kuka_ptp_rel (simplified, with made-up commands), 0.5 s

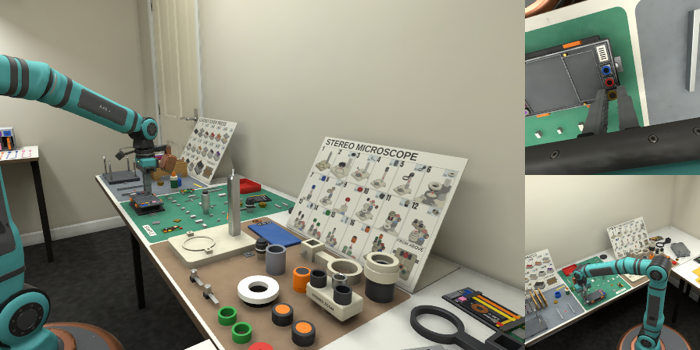R joints 12 -6 120 0 66 31, 557 -102 829, -1 0 -100, 69 73 0, 14. Base. Camera -507 -795 1182, 94 22 -24, 23 -97 0

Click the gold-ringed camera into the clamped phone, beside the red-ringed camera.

PTP_REL {A1 0.02, A2 0.01, A3 -0.37, A4 0.05, A5 0.48, A6 -0.53}
GRIP(23.7)
